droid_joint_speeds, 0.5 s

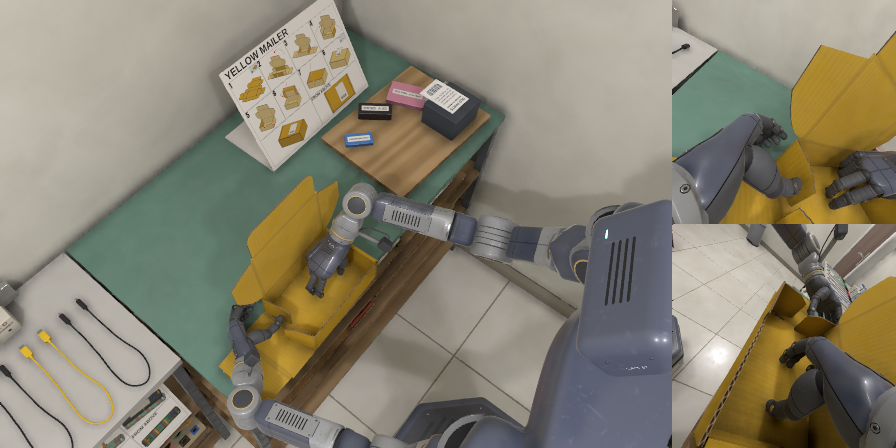R joints 13 45 -43 53 64 -75 -71, 547 -43 797, 1 1 -100, 8 100 1, 60, tips 16 9 124, 24 85 126, 6 84 125, -10 40 66, -21 39 60. L joints 10 25 8 53 77 -60 -18, 604 119 831, 9 -94 -33, -100 -10 -1, 63, tips 15 -7 124, 21 -85 126, 4 -85 125, -13 -86 122, -27 -88 109. Torso joints 590. Base. Camera 148 424 2039, 33 -41 -85, -78 -63 0

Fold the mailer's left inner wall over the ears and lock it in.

[0.00, 0.00, 0.00, 0.00, 0.00, 0.00, 0.00, 0.36, -0.002, 0.002, 0.000, 0.000, -0.003, -0.002, 0.000, 0.000, 0.000, 0.000, 0.000, 0.000, 0.000, 0.000, 0.000, 0.11, 0.00, -0.01, 0.07, -0.12, -0.12, 0.05, 0.36, 0.000, 0.000, 0.000, 0.000, 0.000, 0.000, 0.000, 0.000, 0.000, 0.000, 0.000, 0.000, 0.000, 0.000, 0.000, 0.000, 0.000, 0.000, 0.000]
